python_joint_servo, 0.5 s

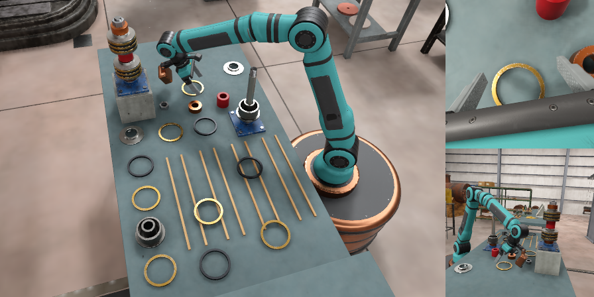R joints 36 22 93 -8 94 -15, 592 -416 47, -48 17 -86, 33 94 1, 110. Camera 890 746 1111, -22 -58 -79, -95 30 4
arm.servo_j([0.620, 0.382, 1.625, -0.137, 1.647, -0.257])
arm.gripper.move(0.110)

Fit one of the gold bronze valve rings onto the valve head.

arm.servo_j([0.620, 0.426, 1.576, -0.175, 1.625, -0.326])
